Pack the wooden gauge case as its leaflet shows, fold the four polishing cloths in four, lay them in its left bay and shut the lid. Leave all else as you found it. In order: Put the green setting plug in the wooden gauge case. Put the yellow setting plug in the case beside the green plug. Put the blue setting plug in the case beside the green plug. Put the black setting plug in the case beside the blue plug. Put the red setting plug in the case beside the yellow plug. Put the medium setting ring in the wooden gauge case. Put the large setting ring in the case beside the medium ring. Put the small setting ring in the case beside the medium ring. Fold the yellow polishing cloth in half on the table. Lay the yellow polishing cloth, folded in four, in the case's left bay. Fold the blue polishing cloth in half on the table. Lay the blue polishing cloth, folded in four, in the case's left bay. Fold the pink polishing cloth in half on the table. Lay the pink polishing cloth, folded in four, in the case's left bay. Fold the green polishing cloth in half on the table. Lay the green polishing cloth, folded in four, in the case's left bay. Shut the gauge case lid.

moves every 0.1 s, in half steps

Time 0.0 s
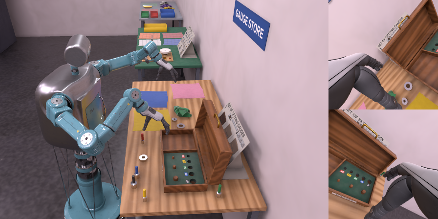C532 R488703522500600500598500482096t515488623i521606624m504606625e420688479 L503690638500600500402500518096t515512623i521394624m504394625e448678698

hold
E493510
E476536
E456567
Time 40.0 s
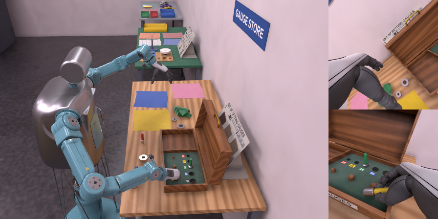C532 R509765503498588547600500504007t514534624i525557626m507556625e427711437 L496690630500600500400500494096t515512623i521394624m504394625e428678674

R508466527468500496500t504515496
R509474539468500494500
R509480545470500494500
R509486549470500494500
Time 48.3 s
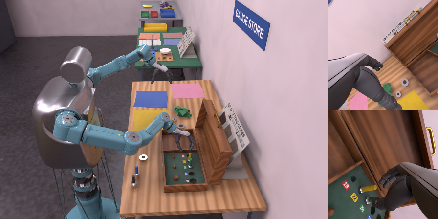C532 R529754547516592464598489516038t515520625i524573625m507573625e460705499 L496690630500600500400500494096t515512623i521394624m504394625e428678674

R486488493
hold
hold
hold
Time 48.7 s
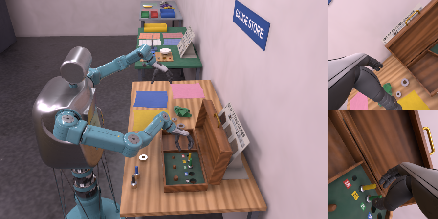C532 R528753547515593466598490516038t515520625i524573625m507573625e460705495 L496690630500600500400500494096t515512623i521394624m504394625e428678674

R471492484512492507500
R444482472521484513500
R426482463523480514500
R422488465519480513500
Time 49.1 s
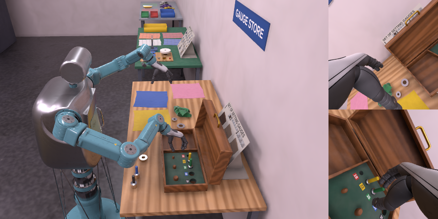C532 R517750542511597480596494526038t515520625i524573625m507573625e458707481 L496690630500600500400500494096t515512623i521394624m504394625e428678674

R418496466513478511500e472504408
R414500466509476509500
R408502464507476509500
R408502462507478509500
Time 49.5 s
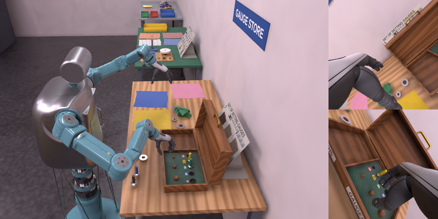C532 R498750535508599488591497541038t515520625i524573625m507573625e451708462 L496690630500600500400500494096t515512623i521394624m504394625e428678674

R408504464507478509500
R408504464507476509500
R408504464507476509500e449484426
R408502462507476509500
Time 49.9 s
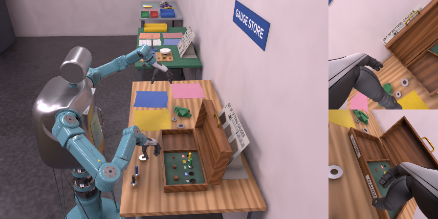C532 R479751528505600495583499556038t515520625i524573625m507573625e441707447 L496690630500600500400500494096t515512623i521394624m504394625e428678674

R408506464507476509500
R412512466507478509500
R434530473505484508500
R457552483504490506500
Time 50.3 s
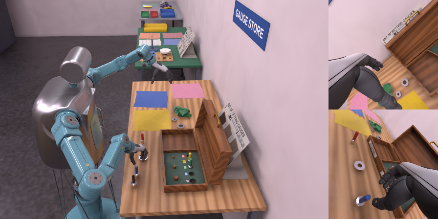C532 R463755522500600500575500567038t515520625i524573625m507573625e428704435 L496690630500600500400500494096t515512623i521394624m504394625e428678674

R476576494
R490586499
R496572500
R500546498
